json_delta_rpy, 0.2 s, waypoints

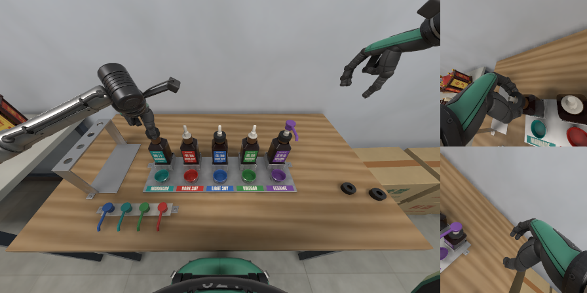R 518 -372 334, 0 0 -100, 98 20 0, 52, tips 15 13 124, 24 80 126, 6 80 126, -10 40 66, -21 39 59. L 495 225 195, 0 0 -100, -86 -50 0, 33, tips 15 -21 125, 24 -69 125, 7 -69 125, -10 -42 56, -22 -41 51. Base. Head 0 41. Camera 128 0 517, 68 0 -74, 0 -100 0

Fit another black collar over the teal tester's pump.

{"right": {"position": {"x": -0.2, "y": 0.0, "z": -0.2}, "thumb": {"thumb_x": 0.1, "thumb_y": -0.2, "thumb_z": -0.2}, "middle": {"middle_x": -0.2, "middle_y": 0.4, "middle_z": 0.2}, "ring": {"ring_x": -0.1, "ring_y": 0.0, "ring_z": -0.1}, "little": {"little_x": 0.2, "little_y": 0.0, "little_z": 0.0}}, "left": {"position": {"x": 0.2, "y": 0.0, "z": -11.3}, "grip": 0.19, "thumb": {"thumb_x": 3.8, "thumb_y": -39.0, "thumb_z": -15.2}, "index": {"index_x": -3.0, "index_y": 21.7, "index_z": -6.9}, "middle": {"middle_x": -1.2, "middle_y": 19.8, "middle_z": -7.9}, "ring": {"ring_x": -0.2, "ring_y": -0.2, "ring_z": -0.1}, "little": {"little_x": 0.7, "little_y": 0.8, "little_z": 0.7}}}
